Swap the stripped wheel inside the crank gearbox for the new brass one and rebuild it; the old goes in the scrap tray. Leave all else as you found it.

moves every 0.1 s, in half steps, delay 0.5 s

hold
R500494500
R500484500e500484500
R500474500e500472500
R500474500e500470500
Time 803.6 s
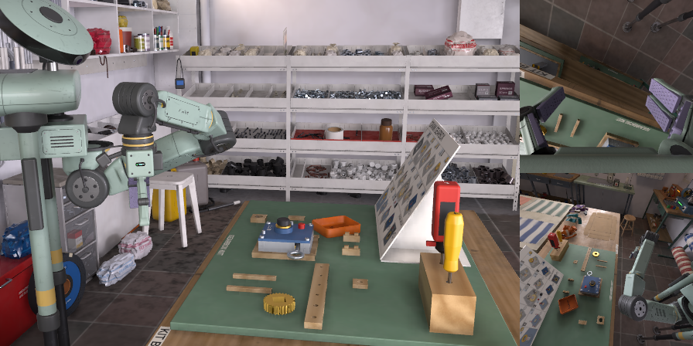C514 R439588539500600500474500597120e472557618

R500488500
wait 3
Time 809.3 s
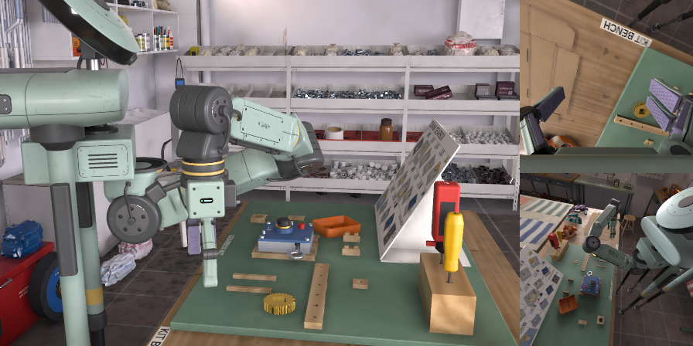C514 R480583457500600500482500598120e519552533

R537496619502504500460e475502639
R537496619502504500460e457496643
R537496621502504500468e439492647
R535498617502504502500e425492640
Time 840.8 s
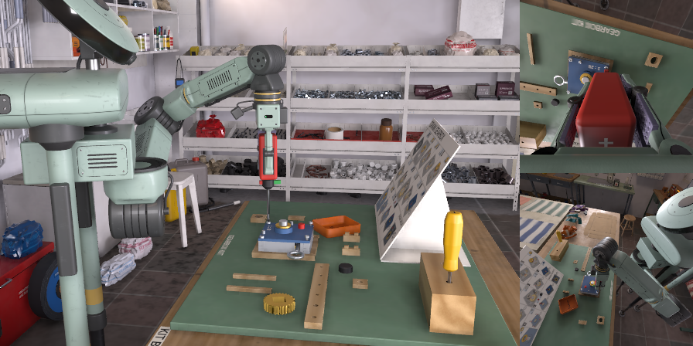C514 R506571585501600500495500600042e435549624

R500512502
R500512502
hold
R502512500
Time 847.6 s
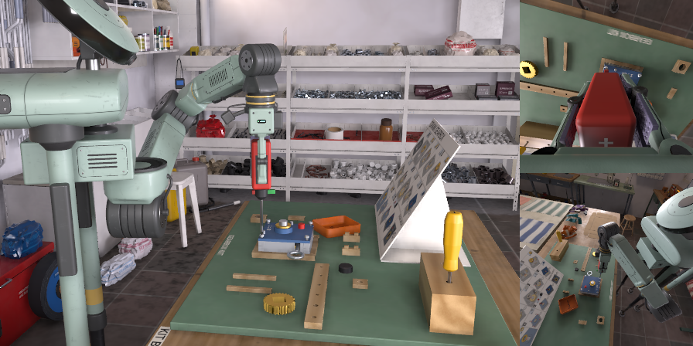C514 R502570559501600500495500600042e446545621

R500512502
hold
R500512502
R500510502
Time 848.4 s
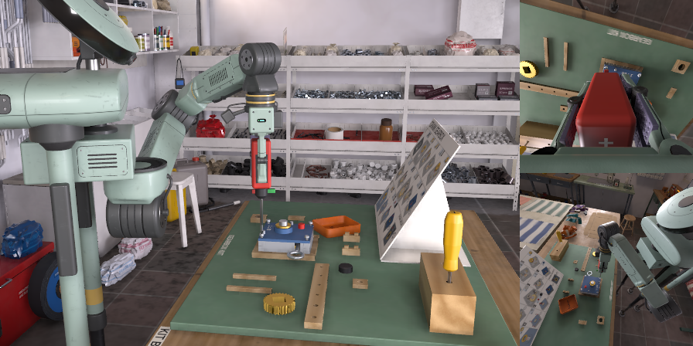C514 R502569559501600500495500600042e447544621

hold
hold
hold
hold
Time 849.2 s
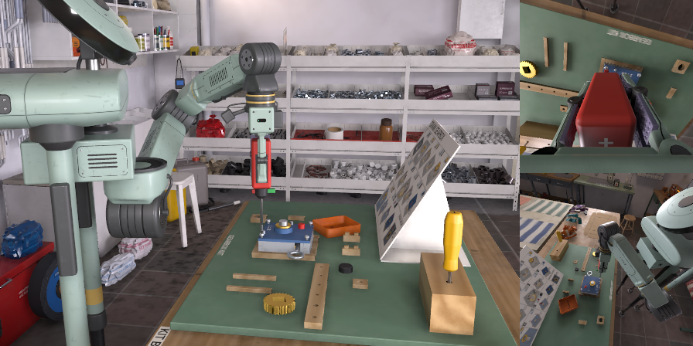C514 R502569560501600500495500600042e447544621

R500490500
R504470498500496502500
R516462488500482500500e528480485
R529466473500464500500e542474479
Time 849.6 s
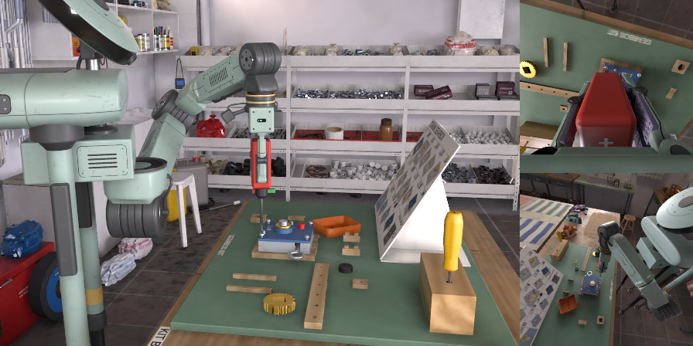C514 R502569560501600500495500600042e447544621

R551480457502440500500e555466469
R567488444500420500500e561458457
R579492434500406498500e585474454
R584494428500400498500e609496454
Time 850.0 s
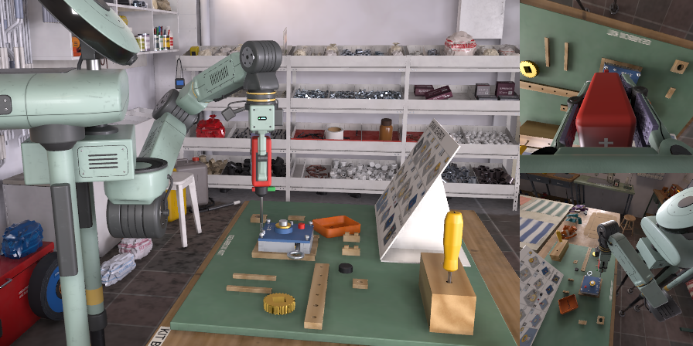C514 R502567559500600500494500600042e447543621

R588496428500398498500e609502448
R592494426500394498500e603498438
R594494428500396496500e599504434
R598494430500396496500e592508428
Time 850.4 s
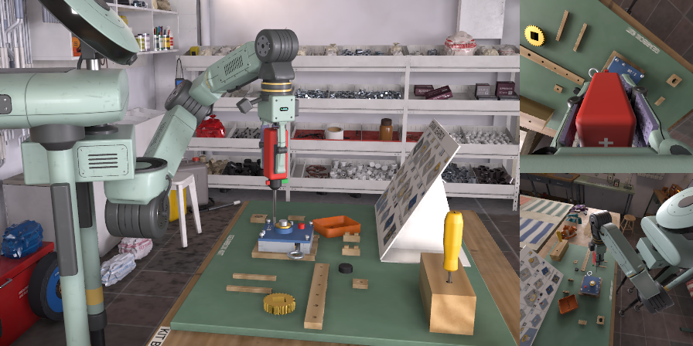C514 R510562553499600501464499593042e458536614

R600498432500398498500e582504420
R603498434500400498500e574504414
R605498436500400496500e564498409
R605500440500402496500e552494403
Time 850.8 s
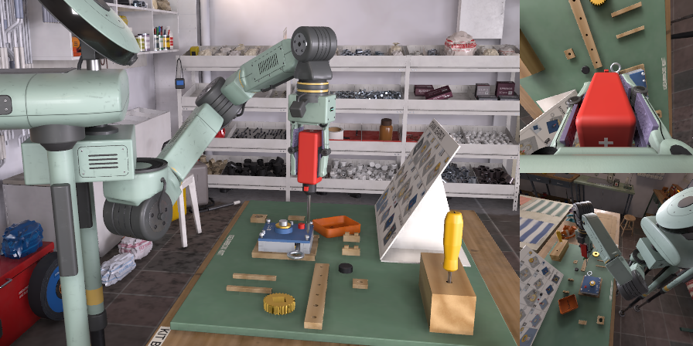C514 R529561537499600501408499538042e479535603

R605498442500406496500e548498395
R601498444500410496500
R591500450500420496500
R577500458500432496500
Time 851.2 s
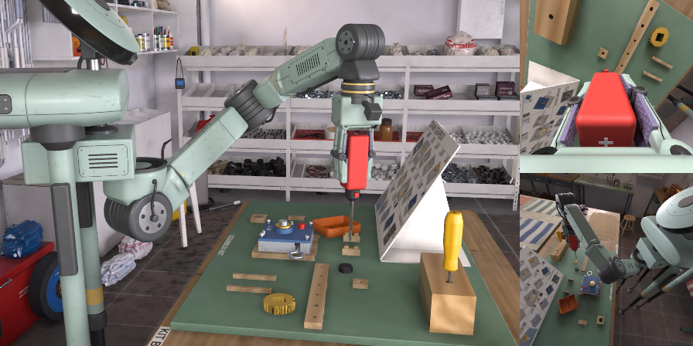C514 R550560523499600500406499467042e497536586

R563498471500452496500
R552498479500468498500
R532506489
R516512496
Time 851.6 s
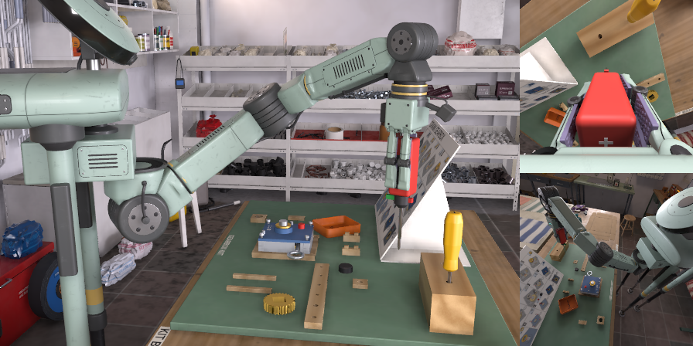C514 R571561510499600500447499415042e508536563

R506508502
hold
R500498500500500500500
hold
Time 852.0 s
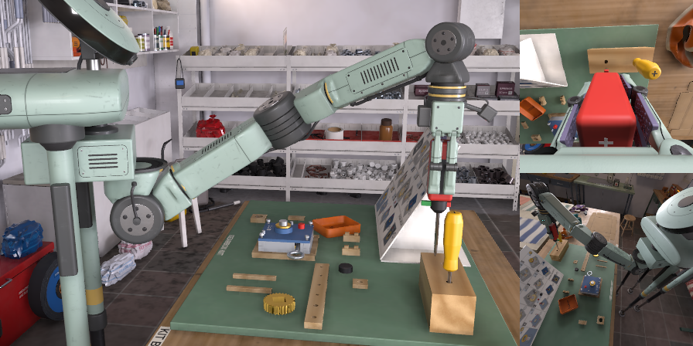C514 R584561503500600500481500402042e513539543

hold
R500506500
R500514500
R500522502502500500500
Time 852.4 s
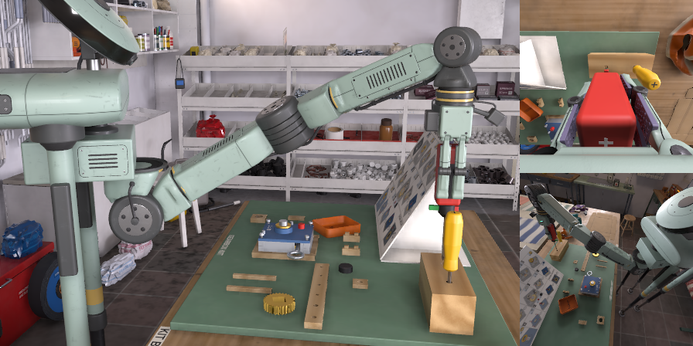C514 R587562503500600500483500401042e514540540

R498526502
R498536500
R500546500
R500552500
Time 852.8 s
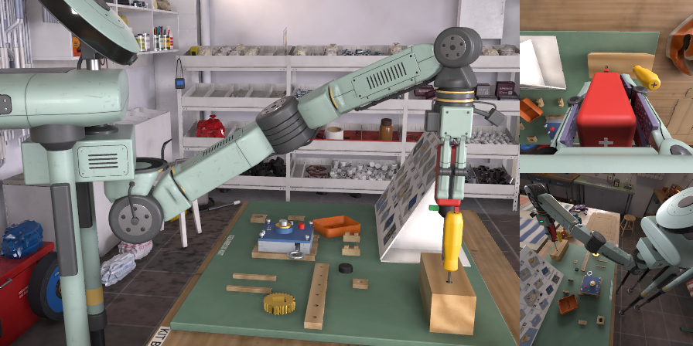C514 R587563503500600500483500401042e514540541

R500546500
R498534500
R500522500
hold
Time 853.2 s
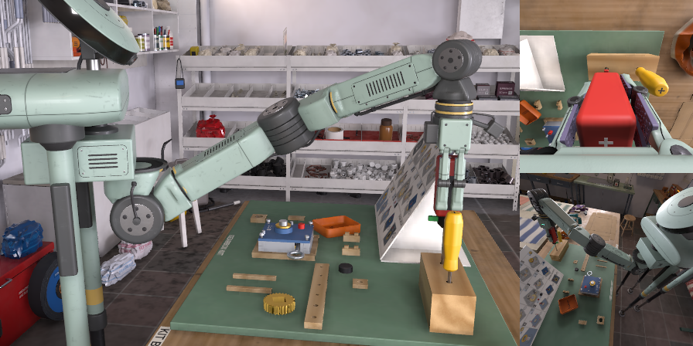C514 R587569503500600501483501401042e515542546

hold
R500500500
hold
R500502500500500500533
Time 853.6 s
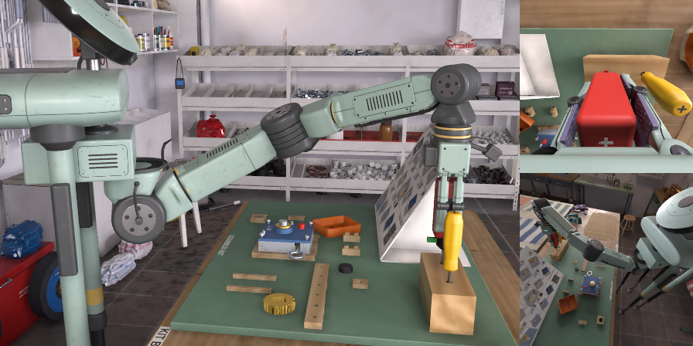C514 R587579503500600501483501401042e516545552

hold
hold
hold
hold
hold
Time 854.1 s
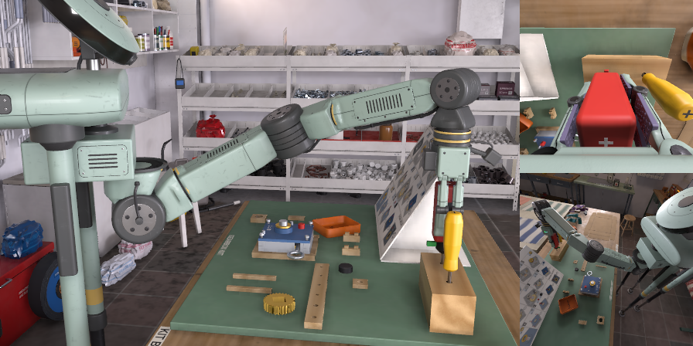C514 R587580503500600501483501401042e516546553

hold
hold
R496498502
R480488504
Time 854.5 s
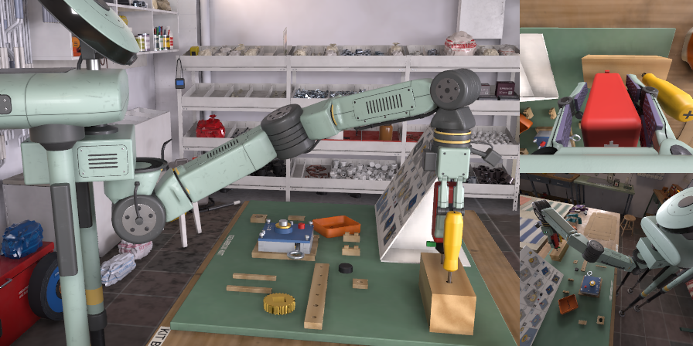C514 R587580503500600501483501401065e516546553

R458478507498500500500
R426476512
R402484516e468486587
R387490525e462492597
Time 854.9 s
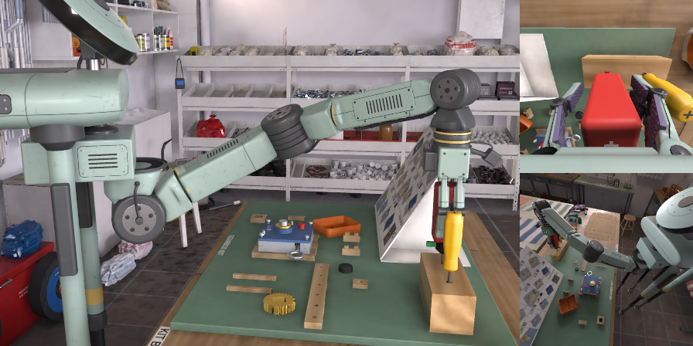C514 R587580503500600501483501401075e516546553

R387498535500500502485e462502595
R395504554e454506597
R406510576
R420514594
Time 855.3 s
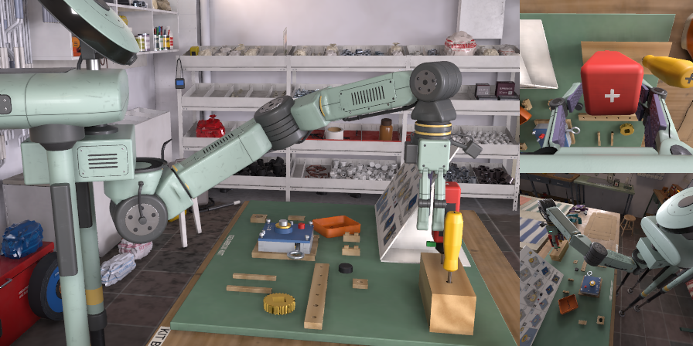C514 R576577505501600500483500401075e513542561

R426514602
R428514604
R430516606
R432516604
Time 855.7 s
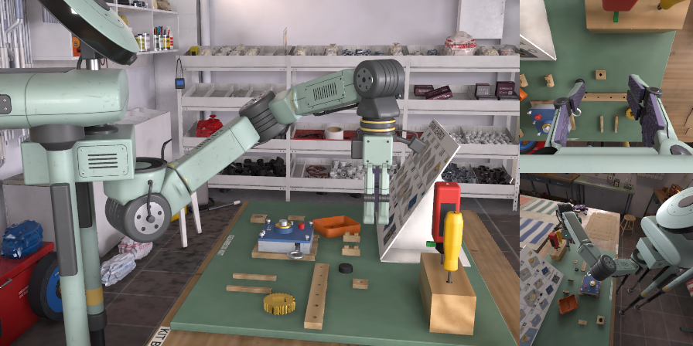C514 R554577513502600500483501401064e504541581

R430516604e416540576
R430514604
R434514599e397526556
R440516591500498502500e391510542
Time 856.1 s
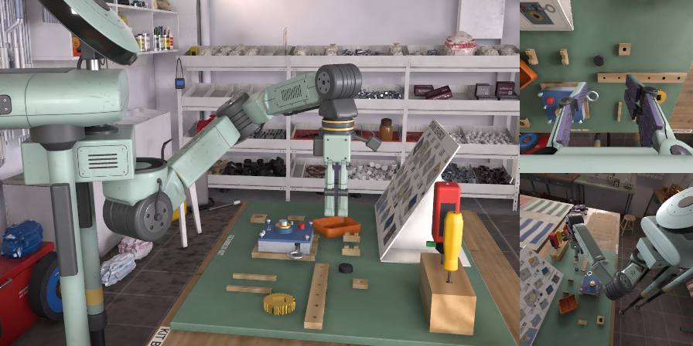C514 R538580534501600500483500401060e489544602

R450518575e407512530
R463528555e426508520
R479538532e446500509
R490536516e468496503
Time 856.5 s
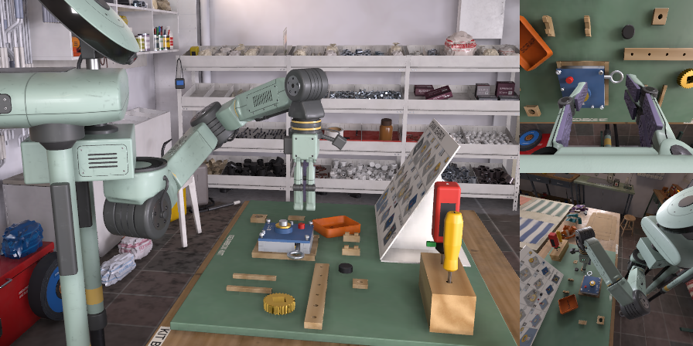C514 R525583555501600500483500401060e472552618

R496528506
R500514502
hold
R500500500
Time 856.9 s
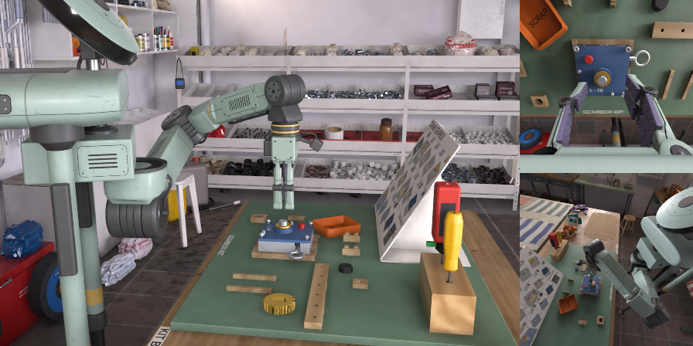C514 R516587568501600500484500401060e452555625

hold
R500504500
R500516500
R502530502
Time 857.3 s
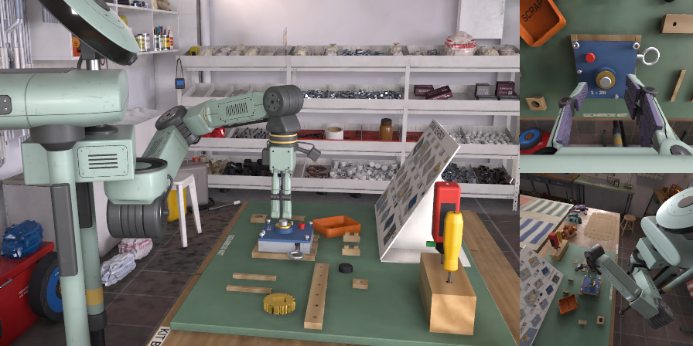C514 R515592570500600500484500401060e447555626

R502540502500502500500
R500542502
R500534500
R500522500
R500510498
hold
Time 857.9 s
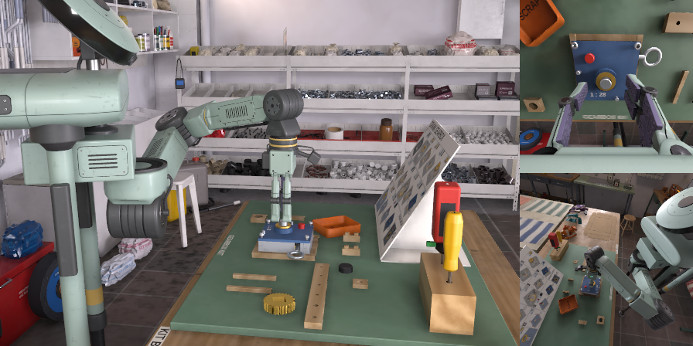C514 R515596570500600500484500401060e447556627

hold
R500500502500500500470
hold
hold
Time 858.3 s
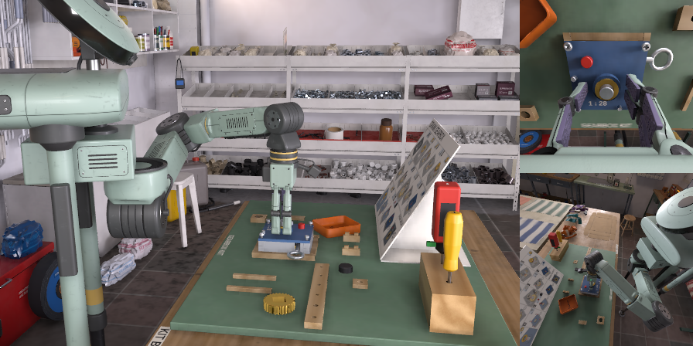C514 R515602570500600500483500401060e447560628

hold
hold
hold
R500498498
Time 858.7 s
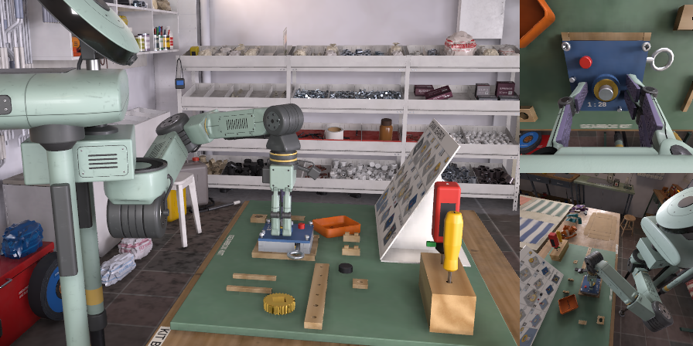C514 R515603570500600500483500401059e447560628

R500492498
R500484500
R500474500
R500470500
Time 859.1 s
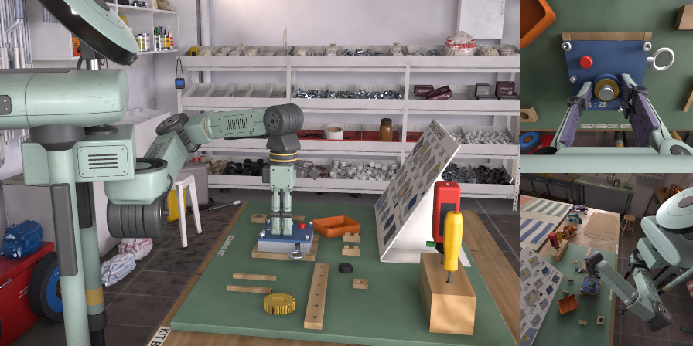C514 R515603570500600500483500401043e447560628

R500462500
R500458500
R500464500
R502474500
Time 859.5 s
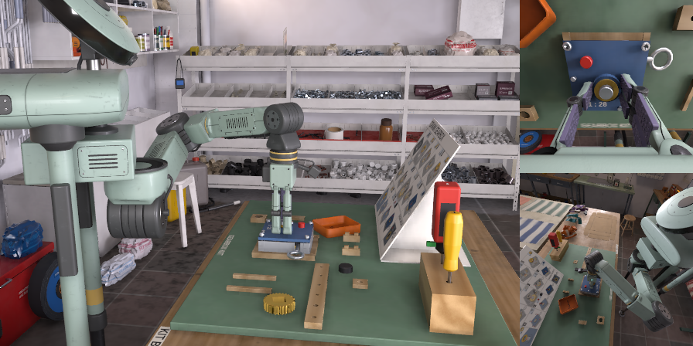C514 R515602570500600500483500401043e447559628

hold
hold
hold
R490498480
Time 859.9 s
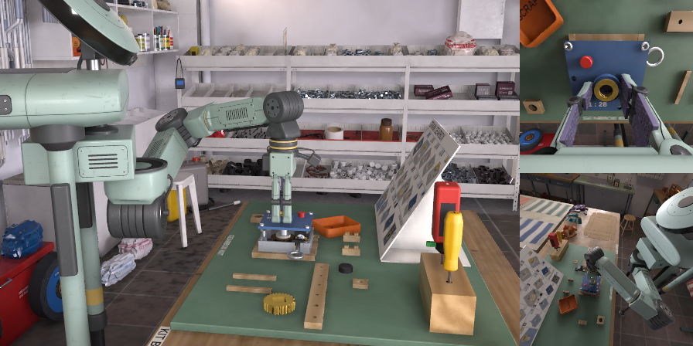C514 R515596570500600500483500401043e447556626

R479498454
R466498423
R458500403
R449500387
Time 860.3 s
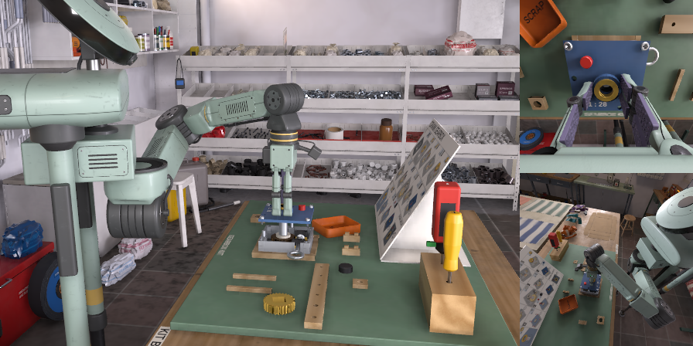C514 R515591570500600500483500401043e448554626

R447500383e567476472
R449500385e591492470
R451504385498500502500e607498462
R456516399e607504458
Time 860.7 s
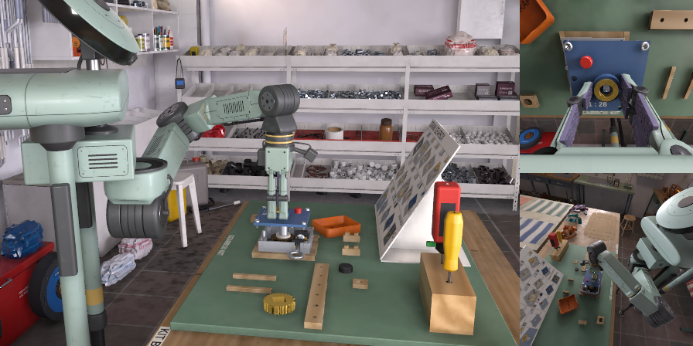C514 R511591562500600500483500401043e449552624

R462530417e601518460
R477550449e579536474
R489564476e548540491
R498558494
